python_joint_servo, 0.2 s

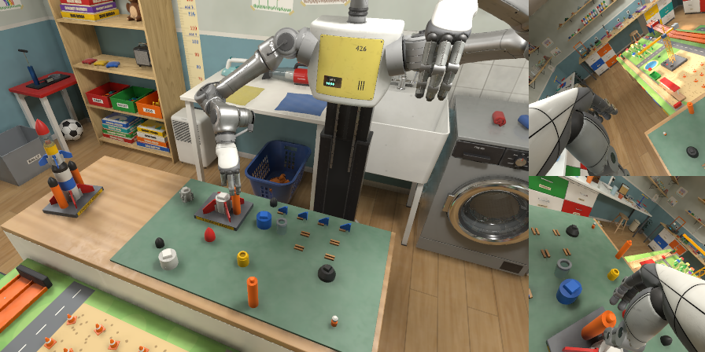R joints 22 54 -33 126 42 -69 27, 568 -247 145, 0 0 -100, 87 50 0, 36, tips 14 25 134, 26 77 136, 7 77 135, -11 44 71. L joints 94 69 -51 110 83 -96 61, 631 237 595, 0 0 -100, -100 0 0, 104, tips 9 10 133, 25 -112 135, 7 -113 135, -11 -113 131. Torso joints 856. Base. Camera 1328 197 830, -74 -32 -59, -39 92 -1
right.servo_j([0.379, 0.934, -0.571, 2.195, 0.740, -1.210, 0.465])
right.gripper.move(0.036)
right.move_thumb(0.014, 0.025, 0.134)
right.move_index(0.026, 0.077, 0.136)
right.move_middle(0.007, 0.077, 0.135)
right.move_ring(-0.011, 0.044, 0.071)
left.servo_j([1.645, 1.209, -0.886, 1.926, 1.453, -1.683, 1.068])
left.gripper.move(0.104)
left.move_thumb(0.009, 0.010, 0.133)
left.move_index(0.025, -0.112, 0.135)
left.move_middle(0.007, -0.113, 0.135)
left.move_ring(-0.011, -0.113, 0.131)
torso.move(0.856)
base.move(0.000, 0.000, 0.000)

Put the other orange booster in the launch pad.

right.servo_j([0.477, 0.926, -0.562, 2.195, 0.794, -1.292, 0.515])
right.gripper.move(0.039)
right.move_thumb(0.014, 0.023, 0.134)
right.move_index(0.026, 0.079, 0.136)
right.move_middle(0.007, 0.079, 0.135)
left.servo_j([1.645, 1.209, -0.886, 1.924, 1.453, -1.682, 1.066])
